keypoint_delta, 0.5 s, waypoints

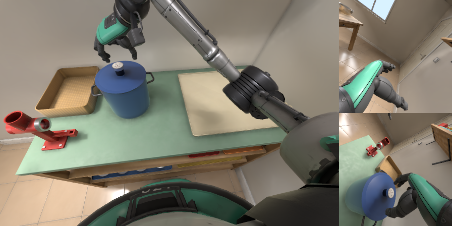R -159 240 392, -4 92 38, -100 -1 -8, 73, tips 14 3 124, 24 91 125, 6 91 125, -10 40 66, -21 39 60. L -647 287 59, -60 32 73, 78 1 63, 96, tips 15 12 123, 21 -106 124, 4 -106 125, -13 -107 122, -28 -104 102. Base. Camera 543, 1 82 57, 100 -1 0

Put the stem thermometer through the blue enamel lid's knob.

R544508451505501499496502498t500500500i500500500m500500500r500500500l500500499 L500500500 B500500500
